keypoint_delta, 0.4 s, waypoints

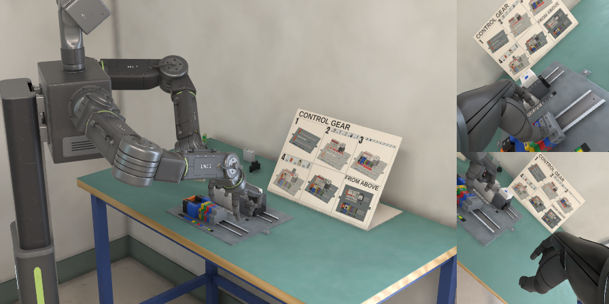R 39 823 1701, 0 100 1, 70 0 71, 21, tips 12 16 104, 12 62 105, 5 37 62, -9 34 56, -18 33 50. L -31 880 1949, 2 100 -1, -74 1 -67, 27, tips 13 -12 105, 13 -66 105, 6 -37 61, -8 -34 52, -18 -33 48. Base. Camera 973, 0 35 94, 100 1 0

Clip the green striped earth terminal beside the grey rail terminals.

R500500500497500496504501502t500500500i500500500m500500500r500500500l500500500 L500500500497500497503500503t500500500i500500500m500500501r500500504l500500501 B504500495
